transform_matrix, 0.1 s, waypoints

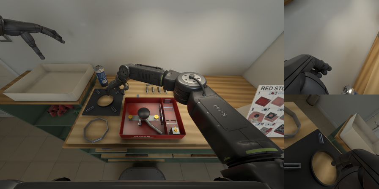R 544 171 113, 7 0 -100, 0 100 0, 81, tips 12 -9 103, 18 88 105, 3 88 106, -10 88 102, -24 87 87. L 523 362 407, 26 -16 -95, -81 50 -31, 81, tips 13 10 103, 18 -89 104, 3 -90 105, -11 -90 102, -24 -88 86. Base. Head 0 48. Camera 133 3 566, 67 0 -74, 0 -100 0
right matrix: -0.997 -0.005 0.073 0.544 -0.005 1.000 0.001 0.171 -0.073 0.001 -0.997 0.113; gripper: 0.081; thumb: 0.012 -0.009 0.103; index: 0.018 0.088 0.105; middle: 0.003 0.088 0.106; ring: -0.010 0.088 0.102; little: -0.024 0.087 0.087
left matrix: -0.530 -0.808 0.259 0.523 -0.848 0.504 -0.164 0.362 0.002 -0.306 -0.952 0.407; gripper: 0.081; thumb: 0.013 0.010 0.103; index: 0.018 -0.089 0.104; middle: 0.003 -0.090 0.105; ring: -0.011 -0.090 0.102; little: -0.024 -0.088 0.086
base: 0.000 0.000 0.000
head: -0.001 0.836

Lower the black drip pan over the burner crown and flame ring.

right matrix: -0.996 0.018 0.091 0.550 0.018 1.000 0.000 0.180 -0.091 0.002 -0.996 0.077; gripper: 0.080; thumb: 0.012 -0.010 0.104
left matrix: -0.530 -0.807 0.259 0.523 -0.848 0.504 -0.165 0.361 0.002 -0.307 -0.952 0.407
head: -0.013 0.836
